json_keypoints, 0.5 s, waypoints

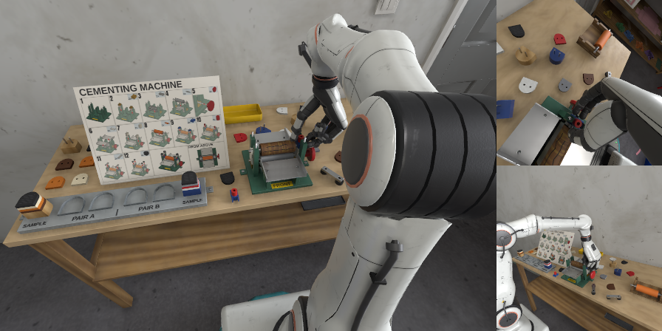R 557 -123 122, -1 47 -88, 1 -88 -47, 32, tips 21 40 177, 33 93 178, 9 93 178, -14 57 94, -30 56 85. Base. Head -10 46. Camera 21 142 588, 69 -12 -72, -17 -99 0
{"arm": {"points": [557.7, -179.6, 227.5, 556.5, -99.7, 134.3, 557.2, -145.6, 109.5], "thumb": [21.2, 39.5, 176.5], "index": [33.1, 92.7, 178.3], "middle": [8.9, 93.4, 178.2], "ring": [-14.1, 57.5, 94.1], "little": [-30.0, 55.6, 84.6]}, "base": [0.0, 0.0, 0.000], "head": [-0.170, 0.799]}

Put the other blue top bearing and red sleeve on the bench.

{"arm": {"points": [557.2, -163.8, 234.4, 556.8, -91.2, 135.4, 557.6, -139.0, 114.1], "thumb": [21.1, 39.6, 176.5], "index": [34.3, 92.8, 177.5], "middle": [8.9, 93.2, 177.4], "ring": [-14.2, 57.5, 94.2], "little": [-29.6, 55.7, 84.7]}, "base": [-0.2, 0.2, 0.000], "head": [-0.167, 0.799]}
